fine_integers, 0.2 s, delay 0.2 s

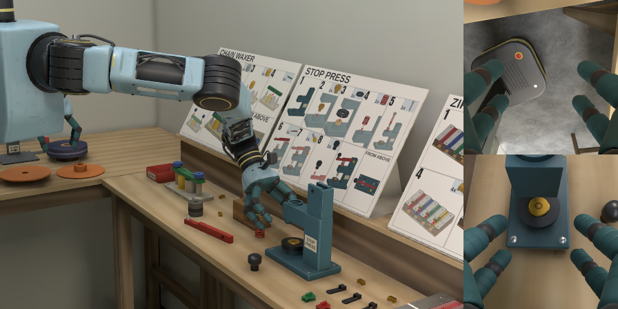R 447 -443 879, -17 -69 -70, -97 24 0, 57, tips 19 -36 131, 19 37 131, -19 37 131, -19 -37 131. L 347 264 939, 0 0 -100, 91 -42 0, 62, tips 19 39 131, 19 -39 131, -19 -39 131, -19 40 131. Base. Camera -691 -1350 1432, 71 65 -27, 68 -73 1
44726,-44315,87856,15069,-19207,6322,5668,1858,-3617,13124,1857,3670,13115,-1857,3717,13123,-1857,-3712,13107,34734,26444,93930,26429,16981,84,6246,1861,3939,13094,1857,-3927,13088,-1857,-3942,13094,-1857,3951,13103,0,0,0

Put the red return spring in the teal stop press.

45667,-39095,88399,21009,-17934,4962,1479,1858,-1919,12867,1857,1487,12763,-1857,1533,12771,-1857,-1533,12755,34716,26456,93938,26425,16980,93,6286,1860,3911,13111,1857,-3936,13078,-1857,-3956,13089,-1857,3951,13096,-3,0,0
